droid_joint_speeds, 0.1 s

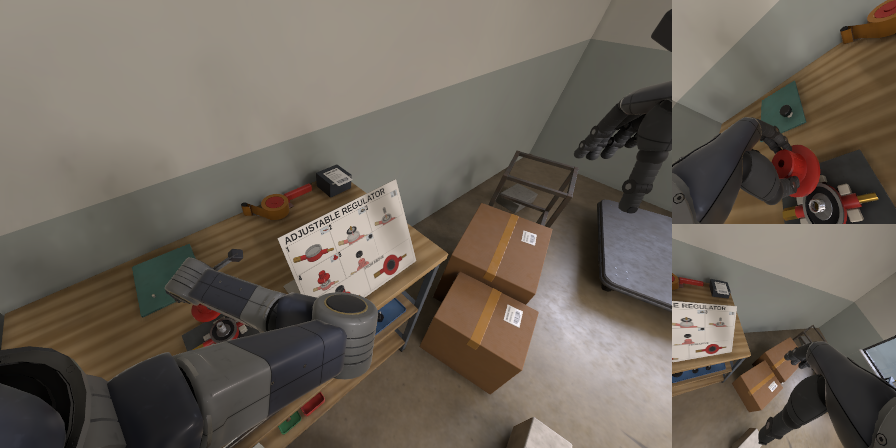R joints 47 96 -37 93 71 -115 34, 481 -258 576, 0 0 -100, 100 0 0, 96, tips 15 -12 123, 21 106 124, 4 106 125, -13 107 122, -28 104 102. L joints -34 60 110 101 -43 -43 -22, 418 428 139, 0 1 -100, -50 -87 -1, 33, tips 15 -20 124, 24 -68 125, 6 -69 125, -10 -43 56, -22 -42 51. Torso joints 775. Base. Head 12 44. Camera 114 15 780, 70 15 -70, 21 -98 0

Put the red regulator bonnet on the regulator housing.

[0.00, 0.00, 0.00, 0.00, 0.00, 0.00, 0.00, 0.00, 0.000, 0.000, 0.000, 0.000, 0.000, 0.000, 0.000, 0.000, 0.000, 0.000, 0.000, 0.000, 0.000, 0.000, 0.000, -0.04, 0.01, 0.02, 0.02, -0.01, 0.01, 0.02, 0.80, 0.000, 0.000, 0.000, 0.000, 0.000, 0.000, 0.000, 0.000, 0.000, 0.000, 0.000, 0.000, 0.000, 0.000, 0.000, 0.000, 0.000, 0.000, 0.00, 0.00, 0.00]
